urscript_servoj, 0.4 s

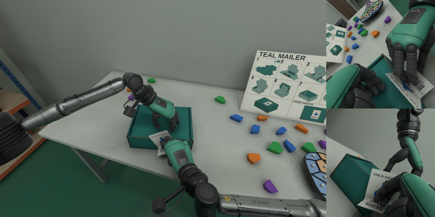R joints 54 40 -97 127 -30 -63 87, 400 44 61, 51 27 -81, 71 39 58, 14, tips 15 32 124, 23 61 125, 6 61 125, -10 40 67, -22 39 59. L joints 68 42 -66 99 90 -67 -42, 477 63 99, 5 4 -100, -1 100 4, 32, tips 15 -24 124, 21 -71 126, 4 -70 125, -13 -70 122, -27 -72 109. Torso joints 242. Base. Head 8 36. Camera 141 12 519, 72 11 -69, 14 -99 -2
servoj([0.9482, 0.7058, -1.6853, 2.2231, -0.5323, -1.0916, 1.5211]) # right
rq_move(217) # right
set_thumb([0.015, 0.032, 0.124]) # right
set_index([0.023, 0.061, 0.125]) # right
set_middle([0.006, 0.061, 0.125]) # right
set_ring([-0.010, 0.040, 0.067]) # right
set_little([-0.022, 0.039, 0.059]) # right
servoj([1.1834, 0.7387, -1.1601, 1.7323, 1.5635, -1.1755, -0.7407]) # left
rq_move(171) # left
set_thumb([0.015, -0.024, 0.124]) # left
set_index([0.021, -0.071, 0.126]) # left
set_middle([0.004, -0.070, 0.125]) # left
set_ring([-0.013, -0.070, 0.122]) # left
set_little([-0.027, -0.072, 0.109]) # left
set_torso([0.242])
set_base([0.000, 0.000, 0.0000])
set_head([0.1426, 0.6300])

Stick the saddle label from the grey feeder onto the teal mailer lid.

servoj([0.8215, 0.4912, -1.6296, 2.1479, -0.5983, -1.5313, 1.5202]) # right
set_thumb([0.015, 0.033, 0.124]) # right
set_middle([0.006, 0.062, 0.125]) # right
set_ring([-0.010, 0.040, 0.066]) # right
set_little([-0.021, 0.039, 0.059]) # right
servoj([1.1827, 0.7371, -1.1676, 1.7298, 1.5569, -1.1813, -0.7416]) # left
rq_move(172) # left
set_index([0.022, -0.069, 0.126]) # left
set_little([-0.028, -0.073, 0.109]) # left
set_base([0.000, 0.000, 0.0004])
set_head([0.1410, 0.6294])
